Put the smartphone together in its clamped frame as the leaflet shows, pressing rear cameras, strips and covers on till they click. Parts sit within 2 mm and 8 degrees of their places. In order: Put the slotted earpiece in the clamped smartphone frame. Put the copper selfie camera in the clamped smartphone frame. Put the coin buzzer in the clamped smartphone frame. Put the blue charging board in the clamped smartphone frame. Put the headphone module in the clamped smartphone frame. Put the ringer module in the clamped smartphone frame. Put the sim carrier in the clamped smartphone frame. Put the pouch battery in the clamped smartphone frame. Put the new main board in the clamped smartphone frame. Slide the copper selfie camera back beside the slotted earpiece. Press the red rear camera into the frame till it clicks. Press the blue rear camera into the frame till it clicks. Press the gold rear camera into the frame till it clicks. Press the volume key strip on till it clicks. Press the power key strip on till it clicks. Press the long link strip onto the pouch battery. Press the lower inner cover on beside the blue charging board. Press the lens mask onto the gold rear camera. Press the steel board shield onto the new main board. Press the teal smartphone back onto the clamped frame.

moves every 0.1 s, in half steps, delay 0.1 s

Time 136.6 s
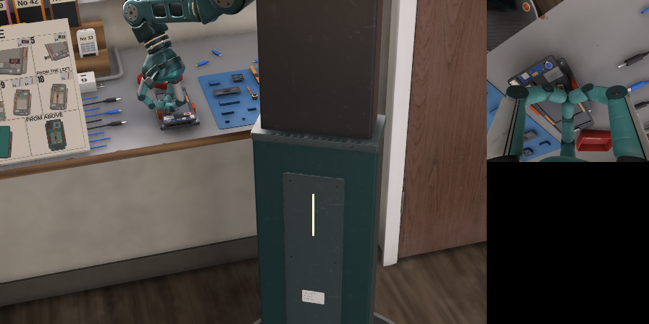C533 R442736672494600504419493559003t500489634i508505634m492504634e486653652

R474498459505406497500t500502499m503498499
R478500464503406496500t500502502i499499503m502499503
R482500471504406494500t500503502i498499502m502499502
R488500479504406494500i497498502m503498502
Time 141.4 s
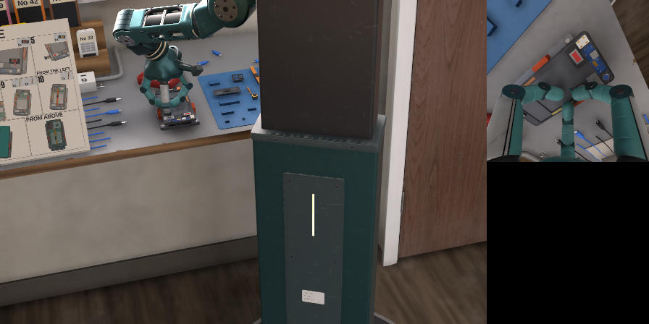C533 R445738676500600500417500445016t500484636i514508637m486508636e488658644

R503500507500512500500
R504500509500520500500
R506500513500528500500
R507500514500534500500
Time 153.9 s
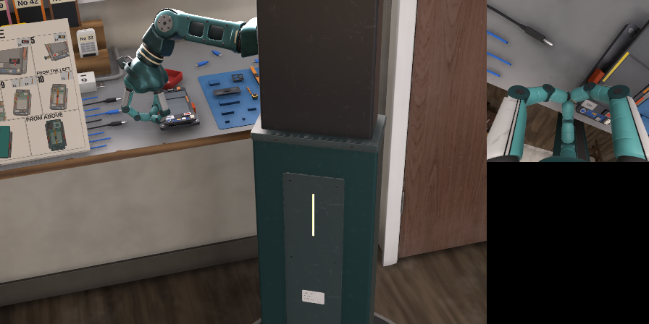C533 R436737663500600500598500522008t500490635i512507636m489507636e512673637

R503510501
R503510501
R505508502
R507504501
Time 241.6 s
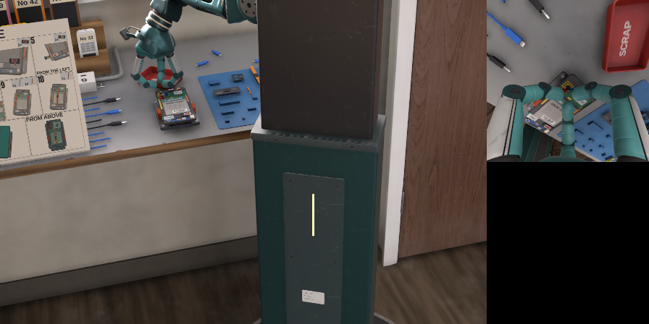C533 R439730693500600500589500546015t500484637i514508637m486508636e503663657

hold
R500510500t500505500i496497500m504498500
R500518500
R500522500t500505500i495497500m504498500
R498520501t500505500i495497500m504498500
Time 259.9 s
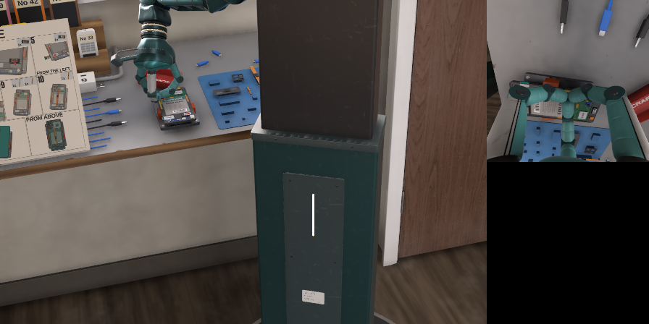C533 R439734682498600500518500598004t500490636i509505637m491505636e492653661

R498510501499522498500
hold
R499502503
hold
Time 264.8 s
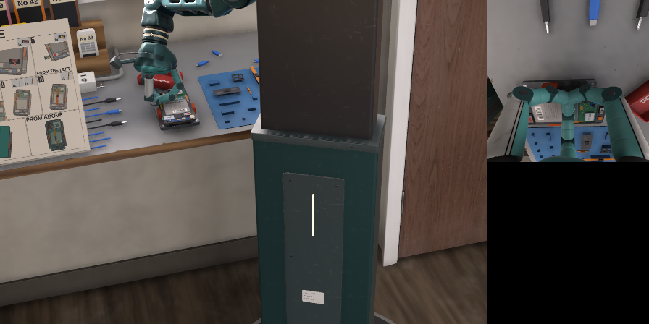C533 R440736682500600500534500594000t500494635i506503635m494503636e494655660

Rt500507494i489494490m512493489
R500494500t500503497i494496495m507496494
R503490501500502500500t500501498i497498497m504498496
R514486506501508502500t500498499i500500498m501500498
R532486511501516502500t500493500i505503500m495503499
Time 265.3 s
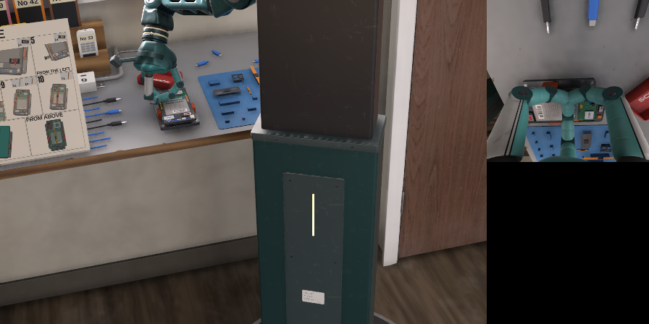C533 R440735682500600500535500594000t500493635i507504635m494504636e496657659

R557490522501530502500t500491501i508505501m492505500
R580496533500540504500t500492501m492505501
R599500539500548504500t500496501m495503502
R604500541500552504500i501501501
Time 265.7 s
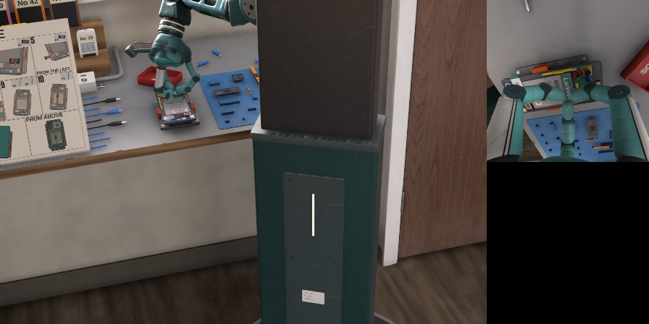C533 R453733688497600500555501583016t500484636i514508636m486508636e512668654

R607500542500554504500t500501500
R605500543499554507500t500501500m501500500
R602500542499552507500
R599502539498550505500i499499500
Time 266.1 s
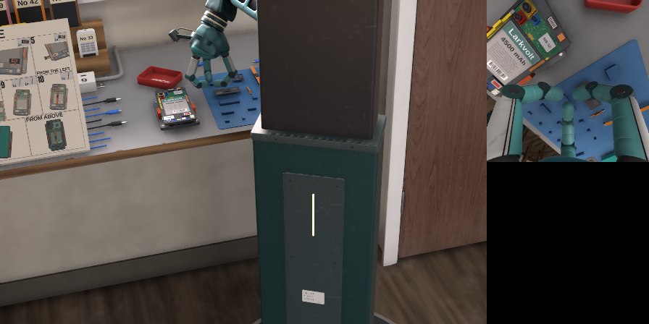C533 R475733697493600501583505556017t500484636i514508637m485508637e527674647

R587502534499542503500t500501500
R569502529499536503500m501499500
R544508519499524503500
R525514510500514500500
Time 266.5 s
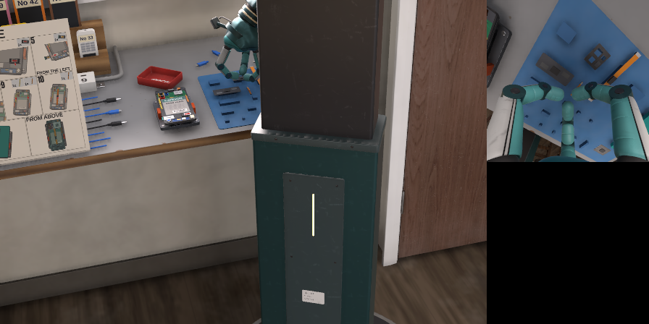C533 R492733703490599502595509529015t500485636i513508637m486508637e534676643

R511510504
hold
hold
hold
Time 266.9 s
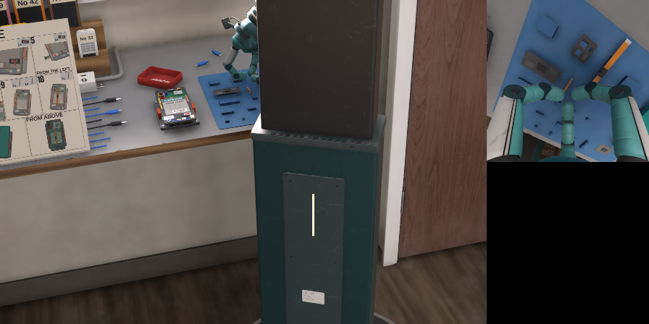C533 R494735704490599503596509525014t500485636i513508637m487508637e534676643

R500514500
R500528500
R500532500
R500528500
R500522500
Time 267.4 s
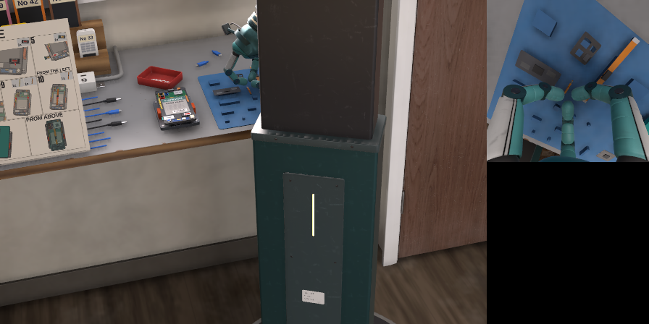C533 R494740704490599503596509525014t500485636i513508637m487508637e534676643

R500514500
R500508500
hold
hold
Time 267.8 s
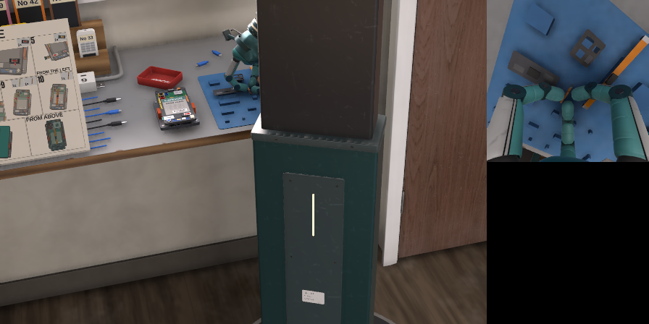C533 R494743704490599503596509525014t500485636i513508637m487508637e534675644

Rt500502500i497498500m503498500
R500500500t500504500i495497500m505497500
Rt500504500
Rt500504501i495497500m505497500
Rt500504501i495497500m505497500
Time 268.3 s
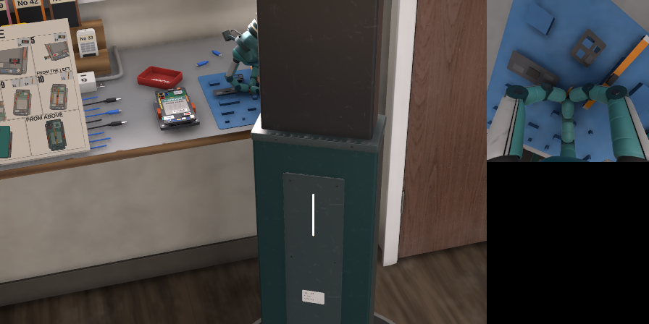C533 R494743704490599503596509525006t500488636i509505637m491505637e534675644

Rt500499500m501500499
Rt500501498i497498497m503498497
Rt500503497i496498495m504498495
Rt500503498
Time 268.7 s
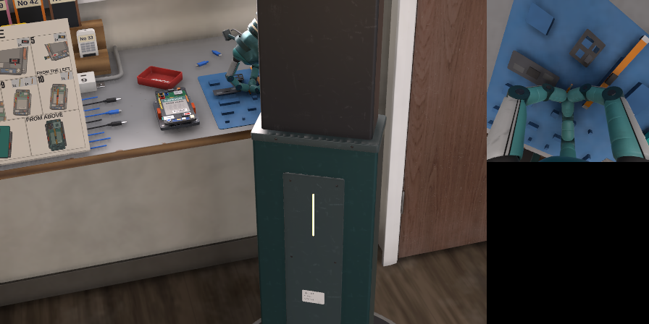C533 R494743704490599503596509525002t500489636i507504637m493504637e534675644

R500498500i496498497
R500494500m504498498
R500490500t500504498
R500488500
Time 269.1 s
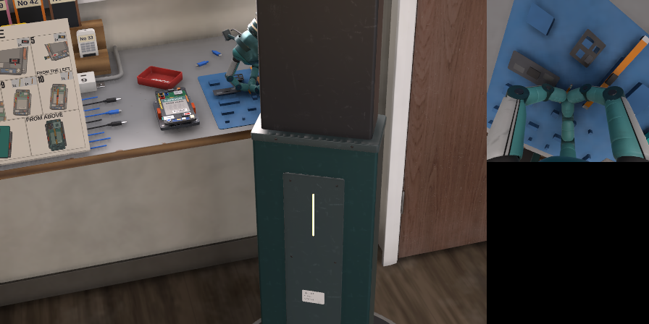C533 R494742704490599503596509525002t500489636i507504637m493504636e534676643

R500486500
R500488500
R500494500498500501500
R500498500
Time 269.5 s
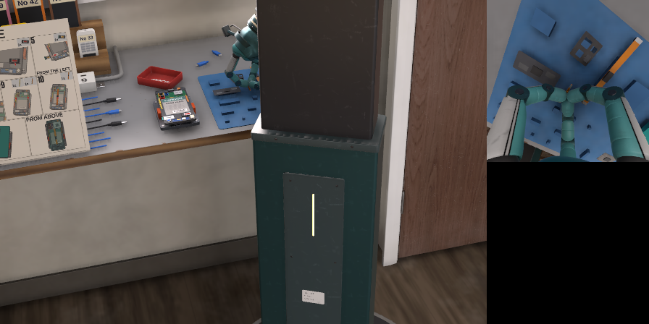C533 R494740704490599503596509525002t500489637i507504637m493504636e534676643

hold
hold
R484496494501500497500
R467492487
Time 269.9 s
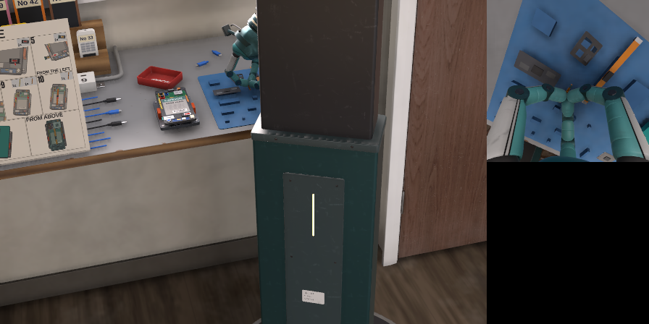C533 R494740704490599502596509525002t500489637i507504637m493504636e534676644

R447488477500500496500
R433488470499500494500
R419486466499500494500
R411484463499500494500
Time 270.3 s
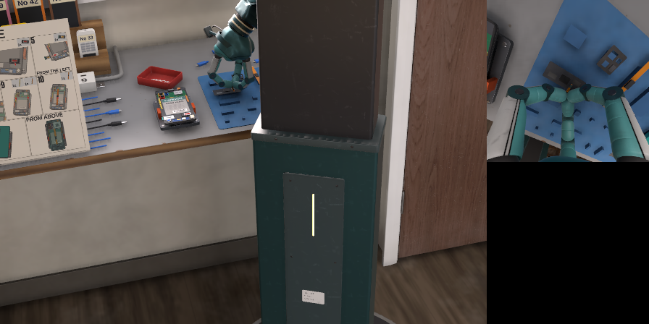C533 R482737699494600502597505525002t500489637i507504637m493504636e531676642

R411486463499500494500
R416488465
R428488470498500496500
R441490475498500496500
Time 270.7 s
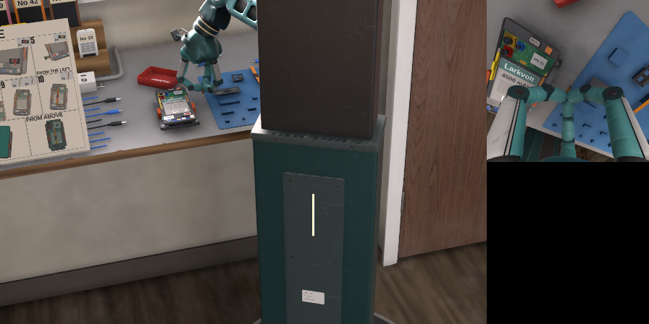C533 R464734691498600502597501525002t500489637i507504637m493504636e524674643

R461500483
R480506490500500500500
R494506496
hold
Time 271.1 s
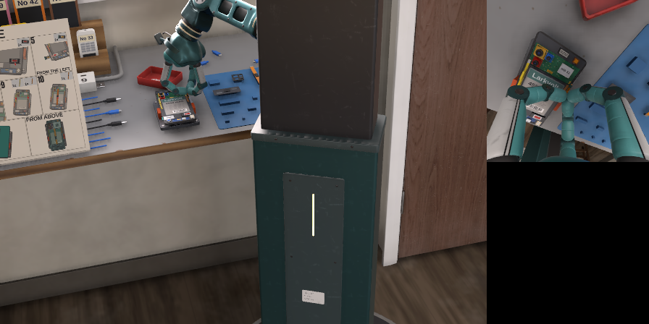C533 R457734688500600502597499525002t500489637i507504637m493504636e519673644

hold
R500500500
hold
R500504500500502500500
R500508500502504499500
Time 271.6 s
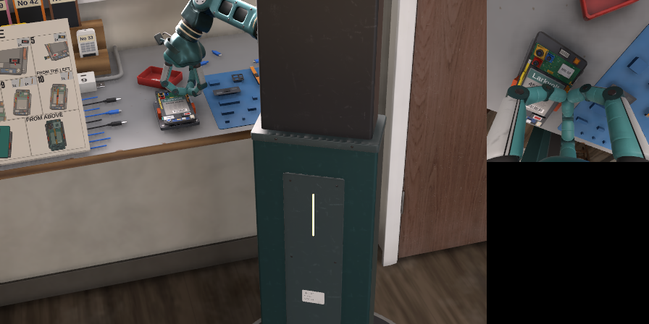C533 R457735688500600502597500525002t500489637i507504637m493504636e519673644

R500508500501504497500
R500506500500504500500
R500504500500502500500
R502504499
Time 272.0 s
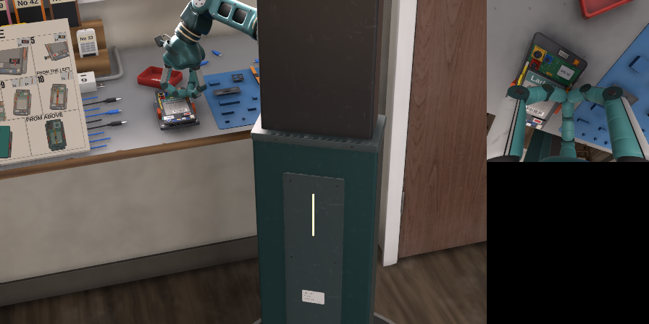C533 R457736688501600502597499522002t500489637i507504637m493504636e519673644

hold
Rt500503498i497498498m503498498
Rt500501499i499499499m501499499
Rt500499500i501500500m499500500
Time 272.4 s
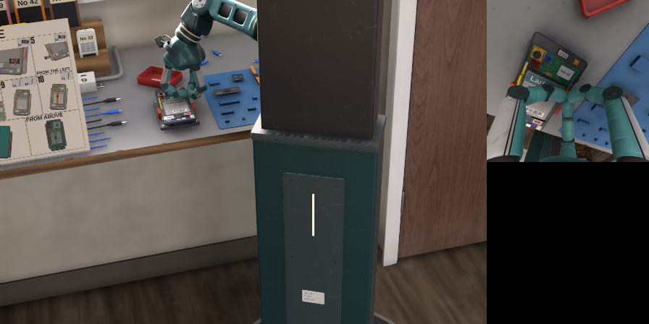C533 R457736688501600502597499522002t500489637i507504637m493504636e519673644

Rt500498500i501501500m499501500
Rt500497500i502501500m498501500
Rt500497500i503501500m497501500
Rt500497500i504502500m496502500
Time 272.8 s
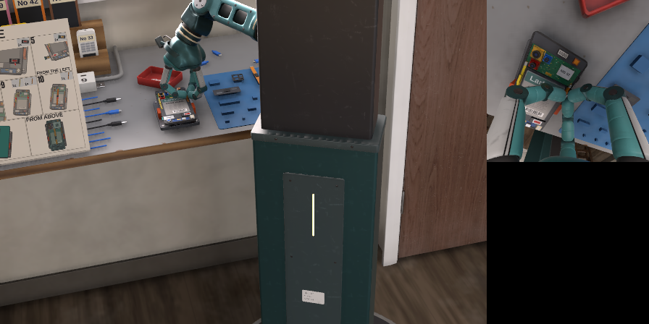C533 R457737688501600502597499522005t500486637i508505637m492505636e520673644

Rt500499500i504502500m496502500
hold
hold
hold
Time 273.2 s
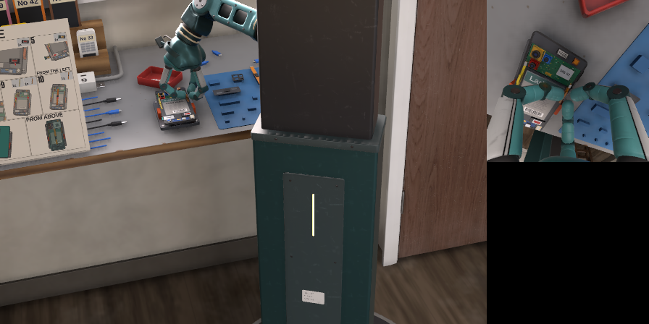C533 R457737688501600502597499522013t500485637i512507637m488507636e520673644

R500498500
R500496500
R500494500
R500492500t500499500i501501500m499501500
R500484500
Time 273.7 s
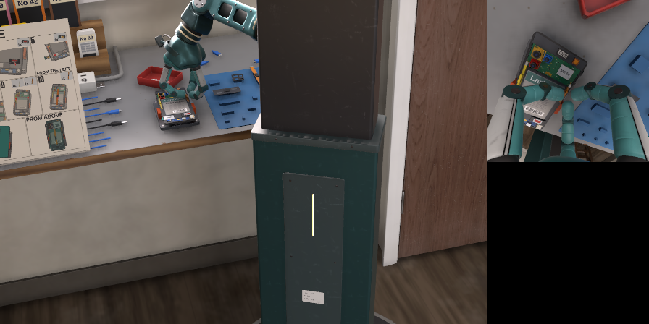C533 R457736688501600502597499522013t500485637i512507637m488507636e520673644

R500476500
R500476500
R500482500
R500490500
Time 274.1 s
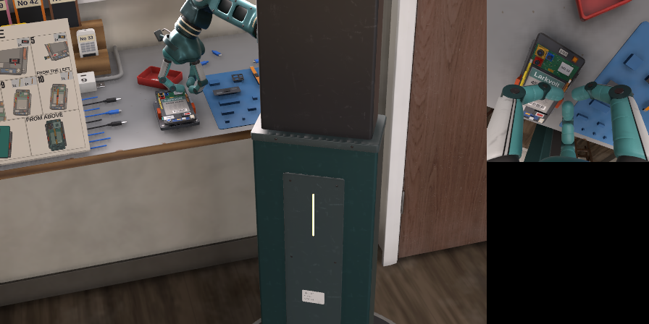C533 R457731688501600502597499522015t500484637i513508637m487508636e520673644

hold
hold
hold
R498508501498500501500t500505500i495497500m504498500
R496518500
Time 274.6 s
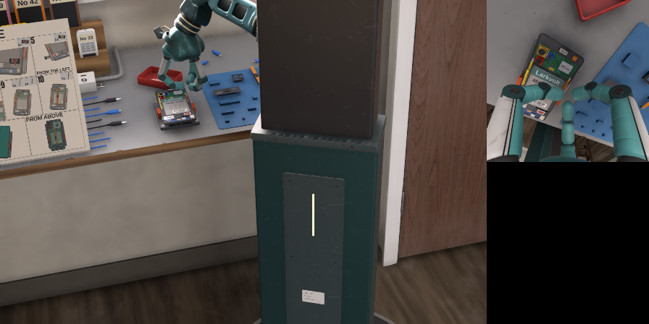C533 R457731688501600502597499522015t500484637i513508637m487508636e519673644

R495524498498500501500t500505500m504497500
R495522498496500502500t500505500i495497499m505497500
R495516498t500505500i495497499
R498510501t500505500m505497500
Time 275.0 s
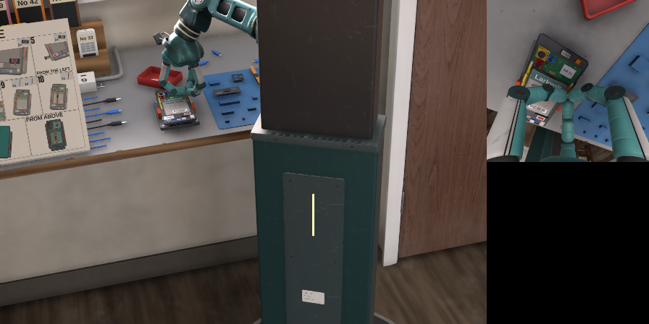C533 R456735688500600500597500522004t500490637i508505637m491505637e519673644

R500508500t500502499i497498498m503498498
R502510499t500503498i496498497m504498497
R502514499i496497497m504497497
R502516499t500503498
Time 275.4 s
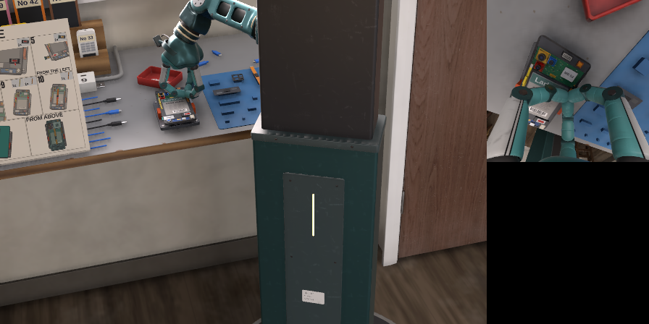C533 R455736688500600500597500522000t500492637i507504637m492504637e518673645

hold
R502512499
R502508499
R502502499
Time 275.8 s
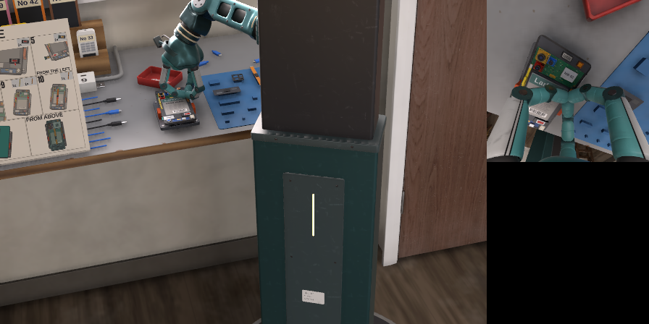C533 R455736688499600500597501522000t500493637i507504636m492504636e518673645

R502498499
R502496499
R502496499
hold
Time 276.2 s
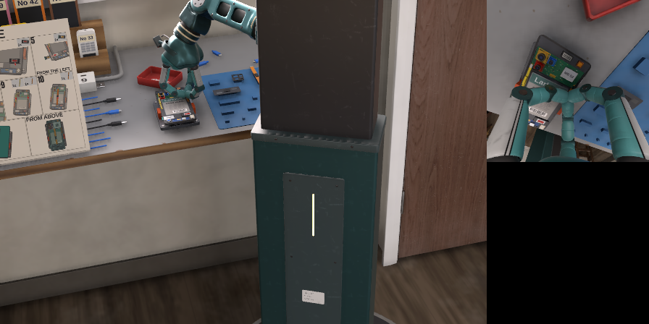C533 R455736688500600500597500522000t500492637i507504637m492504637e519673645

R500502500
R500504500
hold
R500502500
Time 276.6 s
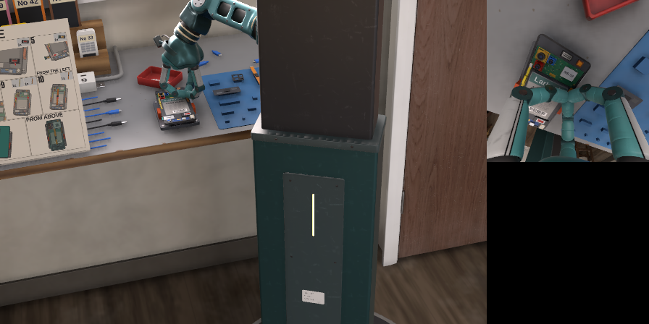C533 R455736688500600500597500522000t500492637i507504637m492504637e519673645

hold
Rt500502498
hold
R500500500
R500496500
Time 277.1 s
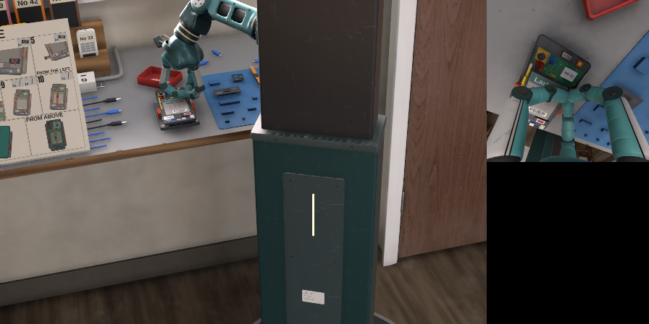C533 R455736688500600500597500522000t500492637i507504637m492504637e519673645

R503490501
R511486508t500499498i499499498m502499498
R524484517t500495499i504502499m497502499
R542488533t500492499i507504499m494503499
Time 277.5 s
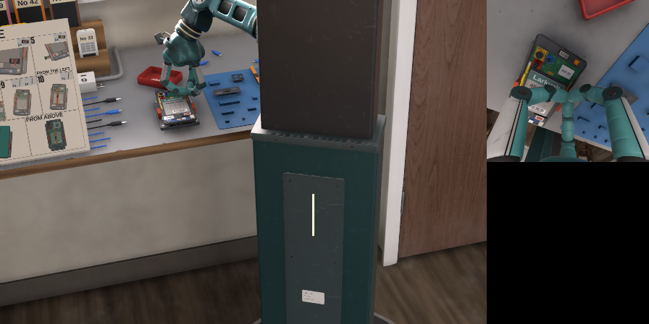C533 R458734689500600500597500522001t500490636i507504636m492504636e520673645

R562492546i507504500
R576496557
R583496562
R587496565
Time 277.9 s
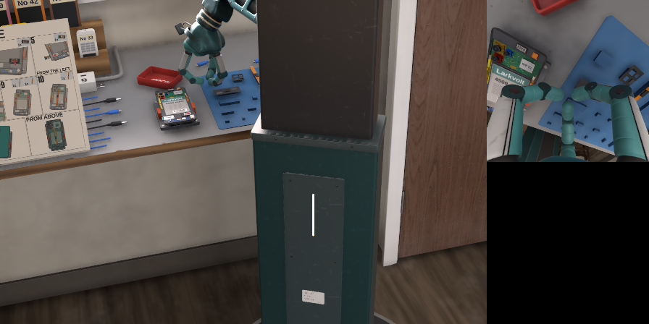C533 R471733699500600500597500522015t500484636i514508636m487508636e523673647

R586496563
R583496562
R579496558
R568496549m499500500
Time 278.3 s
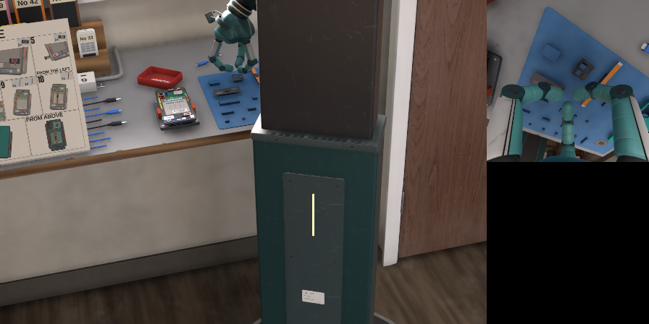C533 R490732713499600500597501522015t500484636i514508636m487508636e529672655

R555500540
R535506527
R519512513
R509510505
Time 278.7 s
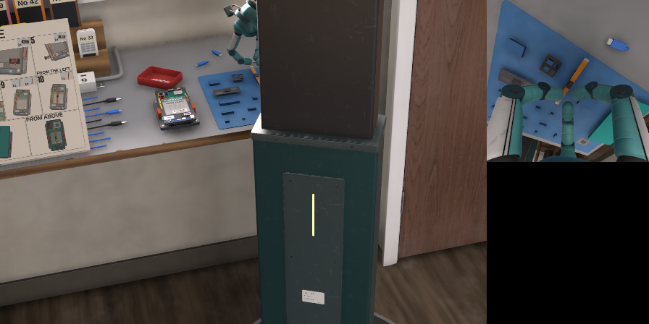C533 R499733719500600499597501522016t500484636i514508636m486508636e531670659

hold
hold
hold
R499514498502502499500
R500528500
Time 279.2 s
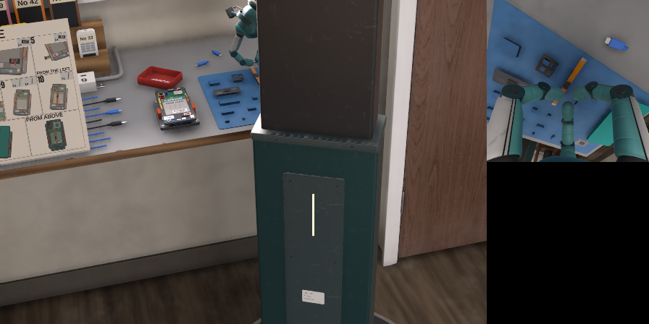C533 R499734719500600500598500522016t500484636i514508636m486508636e531670659

R500532500
R500526500
R500522500
R500516500
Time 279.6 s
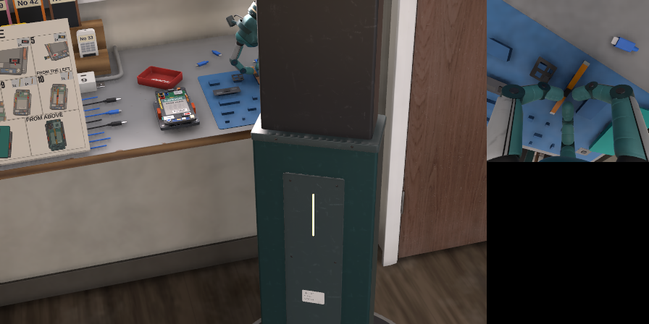C533 R499740719500600500598500522016t500484636i514508636m486508636e531670660

hold
R500502500
R500502500
Rt500502500i498499500m502499500
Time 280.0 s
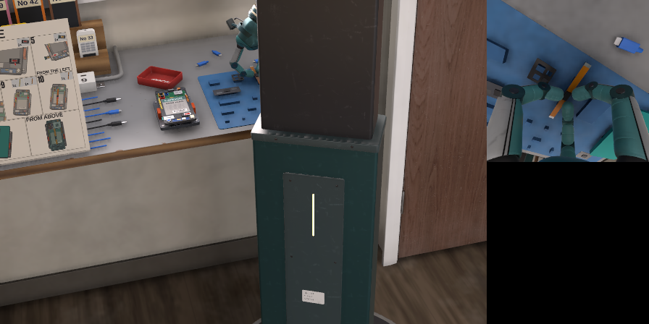C533 R499741719500600500598500522016t500484636i514508636m486508636e531669660

Rt500505500i496498500m504498500
hold
Rt500504500i496498500m504498500
Rt500499500i498499500m499500500
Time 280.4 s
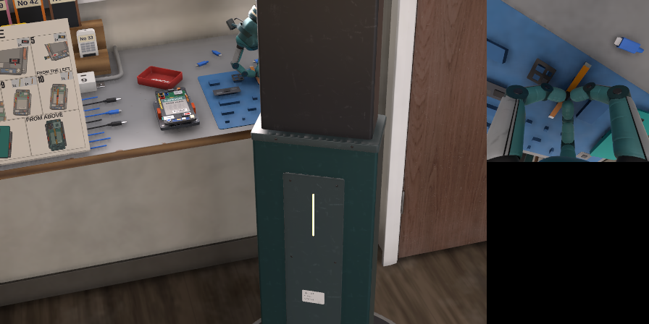C533 R499741719500600501598500522009t500488636i511507636m489507636e531669660

Rt500501499i497499498m503499498
Rt500502498i496497496m505497496
R500498500t500502499i498499498m503498498
R500494500
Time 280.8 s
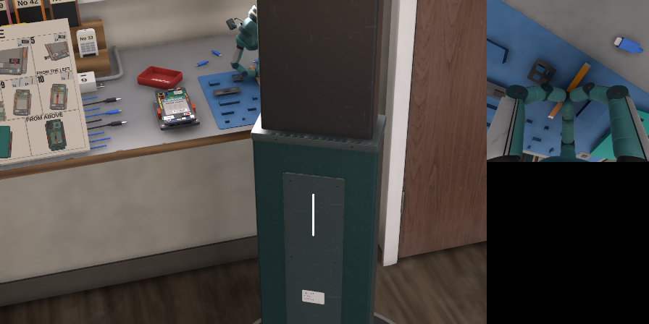C533 R499741719500600500598500522009t500488636i511506636m489507636e531669660

R500490500
R500488500
R500486500
R500488500
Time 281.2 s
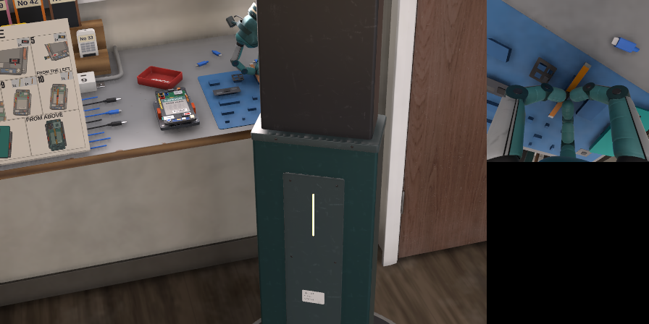C533 R499739719500600501598500522009t500488636i511506636m489507636e531670659

R500492500i497498498
hold
hold
hold
R484496485t500503498i495497496m506497496
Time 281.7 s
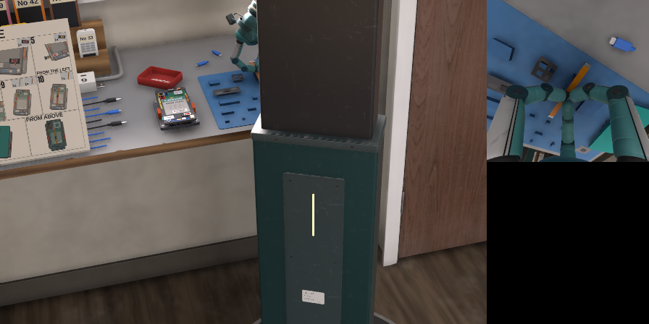C533 R499738719500600500598500522009t500488636i511506636m489507636e531670659

R466494470
R444492452
R426492438
R414492426t500504498
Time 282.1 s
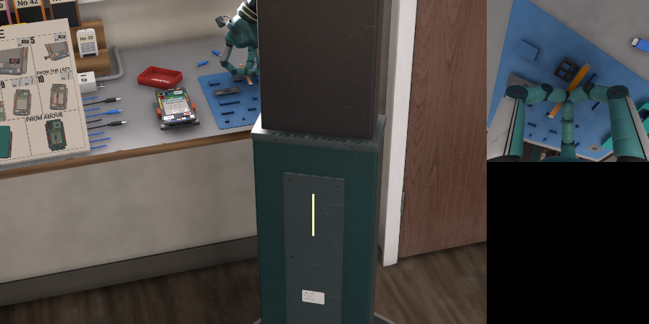C533 R488736710501600501598499522009t500488636i511506636m489507636e528672652

R409494422
R408494420i494496496m507496495
R408492420t500504497i494496495
R409492422499498503500
